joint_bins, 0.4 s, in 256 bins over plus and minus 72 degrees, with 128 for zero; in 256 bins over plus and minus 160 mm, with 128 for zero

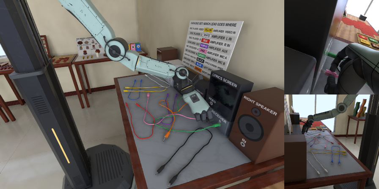R joints 28 28 45 -41 -51 100, 618 -387 824, 31 -7 -95, -19 -98 1, 1, tips 23 40 128, 27 68 130, 8 54 76, -14 52 67. Torso joints 803. Base. Camera 136 -816 1310, 29 82 -49, 93 -37 -6

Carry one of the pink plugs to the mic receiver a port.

129 124 134 130 127 127 11 127 123 129 128 133 130 128 128 128 128 128 128 128 128 128 128
